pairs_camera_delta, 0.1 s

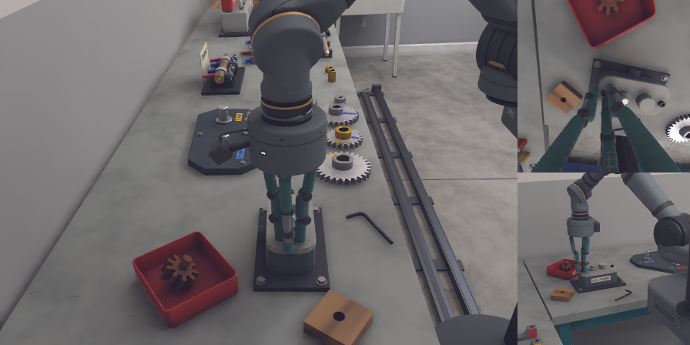R 46 95 670, 5 84 53, -77 -30 55, 19. Camera 520, -5 -84 -54

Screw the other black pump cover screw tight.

position x=+0 y=-3 z=-2 rotation rx=+0.0 ry=-0.1 rz=-0.1
